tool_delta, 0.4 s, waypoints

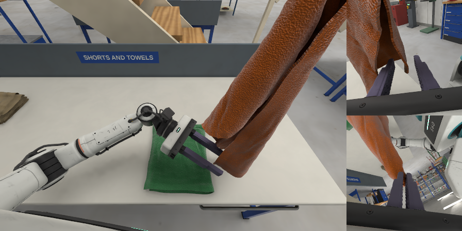R 191 -45 183, -85 53 -3, -33 -57 -75, 7. L 135 393 163, 83 24 -50, -51 -1 -86, 45. Base. Head 9 49. Camera 1360, 0 75 66, 100 0 0

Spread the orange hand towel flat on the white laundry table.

R500500499501499501501 L500503500500501500470 B500500500
